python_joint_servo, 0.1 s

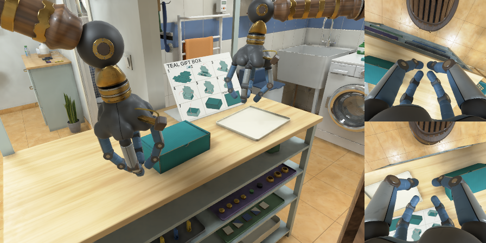R joints 83 63 -112 123 62 -83 13, 480 -316 1068, -1 14 -99, 85 53 7, 55, tips 0 -37 179, 37 0 179, 0 37 179, -37 0 179. L joints 48 86 -138 135 47 -53 74, 381 161 1038, 1 -14 -99, -89 45 -7, 20, tips 0 20 179, 20 0 179, 0 -20 179, -20 0 179. Torso joints 624. Base. Camera -68 329 1377, 75 -49 -44, -57 -82 -4
right.servo_j([1.452, 1.095, -1.947, 2.144, 1.077, -1.448, 0.220])
right.gripper.move(0.055)
right.move_thumb(0.000, -0.037, 0.179)
right.move_index(0.037, 0.000, 0.179)
right.move_middle(0.000, 0.037, 0.179)
right.move_ring(-0.037, 0.000, 0.179)
left.servo_j([0.830, 1.508, -2.412, 2.348, 0.822, -0.925, 1.284])
left.gripper.move(0.020)
left.move_thumb(0.000, 0.020, 0.179)
left.move_index(0.020, 0.000, 0.179)
left.move_middle(0.000, -0.020, 0.179)
left.move_ring(-0.020, 0.000, 0.179)
torso.move(0.624)
base.move(0.000, 0.000, 0.000)

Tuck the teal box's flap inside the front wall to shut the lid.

finish()
